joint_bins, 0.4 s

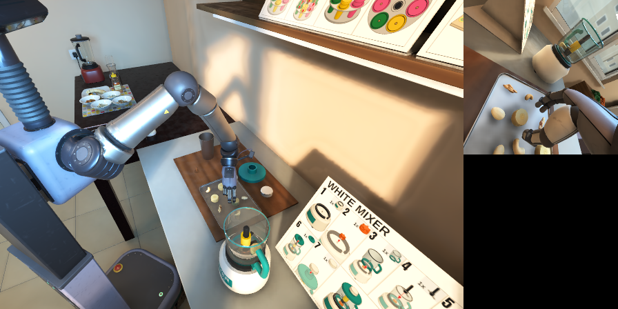R joints 130 27 -16 97 140 59 -23, 339 -413 61, 0 0 -100, -91 -40 0, 42, tips 12 12 105, 20 67 106, 5 67 106, -8 34 55. Torso joints 754. Base. Camera -191 -677 726, 70 35 -62, 44 -90 -1

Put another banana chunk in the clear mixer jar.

118 132 130 119 126 124 127 136 128 128 128 128 128 128 128 128 128 128 128 128 128 128 128 128
